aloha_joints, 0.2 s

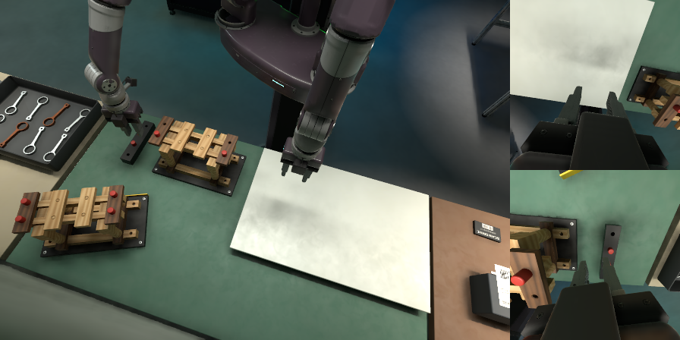R joints 5 50 19 83 1 29 -46, 503 -225 98, 0 1 -100, 64 -77 -1, 29. L joints 19 14 28 128 1 10 5, 303 270 179, 0 0 -100, 42 -91 0, 48. Torso joints 880. Base. Camera 650 388 819, -38 -28 -88, -67 74 5
[0.328, 0.244, 0.486, 2.229, 0.021, 0.181, 0.085, 0.51, 0.086, 0.867, 0.323, 1.447, 0.017, 0.506, -0.799, 0.30, 0.880, 0.000, 0.000, 0.000]

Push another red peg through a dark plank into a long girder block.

[0.328, 0.244, 0.486, 2.229, 0.018, 0.181, 0.088, 0.51, 0.131, 0.984, 0.324, 1.354, 0.008, 0.473, -0.836, 0.30, 0.880, 0.000, 0.000, -0.001]
